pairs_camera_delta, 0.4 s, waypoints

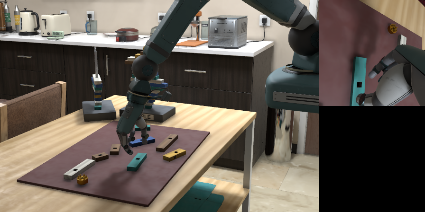R -66 119 1264, 24 79 56, -74 52 -41, 23, tips 15 20 124, 15 73 126, 7 43 74. Base. Camera 526, -1 -96 -27

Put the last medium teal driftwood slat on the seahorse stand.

position x=+0 y=+4 z=+1 rotation rx=-15.9 ry=+28.9 rz=+20.0 grip=+1 thumb thumb_x=+0 thumb_y=+0 thumb_z=+0 index index_x=+0 index_y=+0 index_z=+0 middle middle_x=+0 middle_y=+0 middle_z=-1 | base forward=+0 left=+0 turn_left=+0.0
